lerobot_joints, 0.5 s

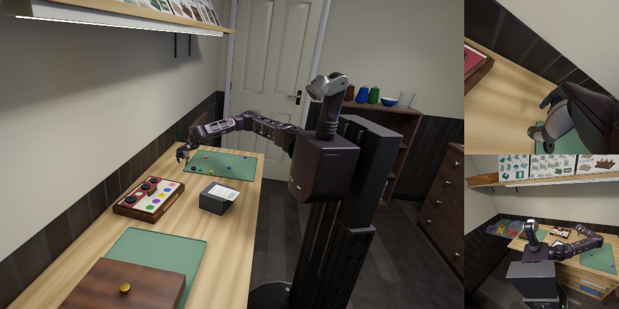R joints 86 77 -96 96 51 -68 78, 496 -460 74, 0 0 -100, 68 -73 1, 23, tips 13 14 104, 12 64 105, 5 36 62, -9 34 53, -18 34 48. Torso joints 651. Base. Camera 566 743 669, -24 -88 -41, -97 22 8
{"j1.pos": 85.7, "j2.pos": 76.5, "j3.pos": -96.5, "j4.pos": 96.2, "j5.pos": 50.7, "j6.pos": -67.7, "j7.pos": 77.6, "grip.pos": 29, "thumb_x.pos": 12.7, "thumb_y.pos": 14.4, "thumb_z.pos": 104.3, "index_x.pos": 12.3, "index_y.pos": 63.9, "index_z.pos": 105.1, "middle_x.pos": 5.4, "middle_y.pos": 36.2, "middle_z.pos": 61.8, "ring_x.pos": -8.8, "ring_y.pos": 34.3, "ring_z.pos": 53.3, "little_x.pos": -18.1, "little_y.pos": 33.7, "little_z.pos": 48.4, "t1.pos": 651.1, "forward.pos": 0.0, "left.pos": 0.0, "turn_left.pos": 0.0}

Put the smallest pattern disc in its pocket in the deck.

{"j1.pos": 82.2, "j2.pos": 87.3, "j3.pos": -96.9, "j4.pos": 98.9, "j5.pos": 49.6, "j6.pos": -62.7, "j7.pos": 77.5, "grip.pos": 29, "thumb_x.pos": 12.6, "thumb_y.pos": 14.7, "thumb_z.pos": 104.3, "index_x.pos": 12.1, "index_y.pos": 63.6, "index_z.pos": 105.1, "middle_x.pos": 5.4, "middle_y.pos": 36.3, "middle_z.pos": 61.7, "ring_x.pos": -8.8, "ring_y.pos": 34.2, "ring_z.pos": 54.5, "little_x.pos": -18.2, "little_y.pos": 33.6, "little_z.pos": 49.0, "t1.pos": 651.1, "forward.pos": 0.0, "left.pos": 0.2, "turn_left.pos": 0.0}
